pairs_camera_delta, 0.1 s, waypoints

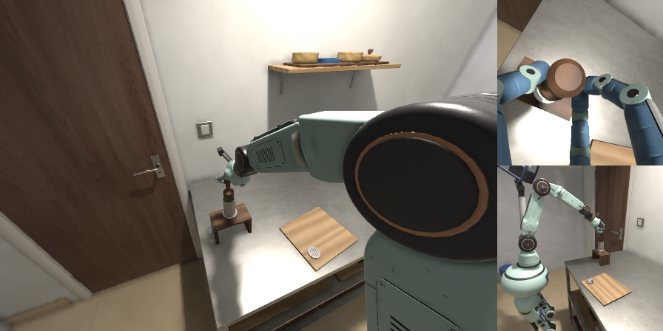R -62 49 684, -29 27 92, 91 -20 35, 23, tips 0 -41 147, 8 5 145, -7 4 145. Base. Camera 733, 0 -83 -56

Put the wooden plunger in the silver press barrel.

position x=-2 y=+7 z=+4 rotation rx=+0.1 ry=-0.2 rz=+0.1 grip=-15 thumb thumb_x=+0 thumb_y=+15 thumb_z=-3 index index_x=-3 index_y=-8 index_z=-4 middle middle_x=+3 middle_y=-9 middle_z=-4 | base forward=-1 left=+0 turn_left=+0.0
